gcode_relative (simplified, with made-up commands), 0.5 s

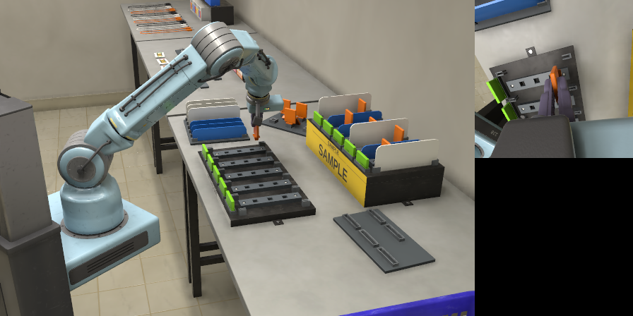R 624 -48 117, 21 27 -94, 81 -59 1, 6. Base. Camera -619 -1114 765, 67 61 -42, 67 -74 -1

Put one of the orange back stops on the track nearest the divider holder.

G91 G1 X-14.7 Y-1.4 Z-11.4 A0.3 B0.2 C1.7 S0.0
